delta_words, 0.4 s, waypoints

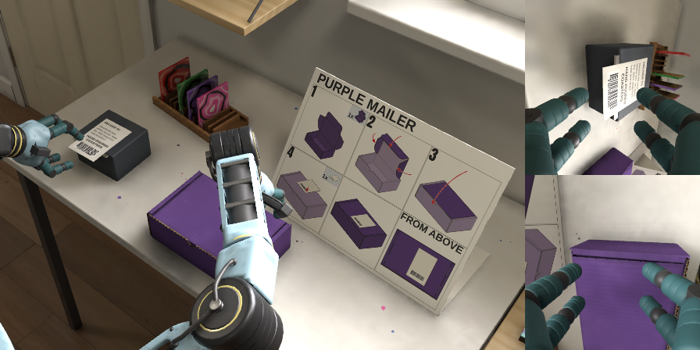R -7 937 826, 15 97 18, -60 24 -76, 55, tips 19 -36 131, 19 36 131, -19 36 131, -19 -36 131. L -394 946 1037, 45 65 61, 38 -76 53, 44, tips 19 30 131, 19 -30 131, -19 -30 132, -19 30 131. Base. Camera 1061, 0 70 71, 100 0 0

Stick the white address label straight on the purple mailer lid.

R right 0 open 1t500500500i500500500m500500500r500499500 L down 20 near 1 tipaway 0 open 1t500500500i500500500m500500500r500500500 B500500500
